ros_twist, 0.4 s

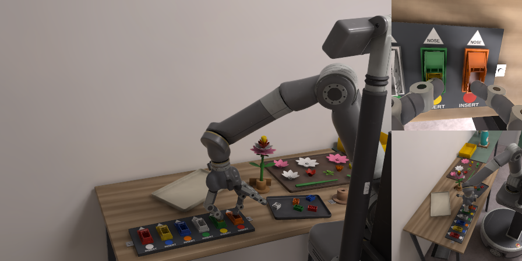R 310 389 54, 2 -15 -99, 16 -98 15, 35, tips 0 -30 175, 30 124 157, 0 29 178, -30 125 157. Camera -927 744 845, 91 -18 -36, -20 -98 0

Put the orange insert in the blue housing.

twist: {linear: {x: 0.008, y: -0.027, z: 0.120}, angular: {x: 0.02, y: 0.00, z: -0.15}}
gripper: {position: 0.020}
thumb: {thumb_x: 0.000, thumb_y: 0.019, thumb_z: -0.007}
index: {index_x: 0.000, index_y: -0.013, index_z: 0.011}
middle: {middle_x: 0.000, middle_y: -0.028, middle_z: -0.008}
ring: {ring_x: 0.000, ring_y: -0.014, ring_z: 0.009}
